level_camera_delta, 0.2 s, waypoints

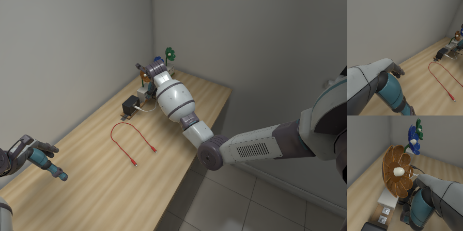R -97 751 856, -37 92 -12, 51 30 81, 0, tips 24 44 133, 29 68 136, 9 56 78. L -370 615 353, 45 88 13, 61 -20 -77, 119, tips 22 14 152, 30 -130 154, 6 -130 154. Base. Camera 795, 3 72 69, 100 -4 0

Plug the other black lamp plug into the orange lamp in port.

R495500501500500500500t503516492i502482488m500500500 L499501500 B500500500
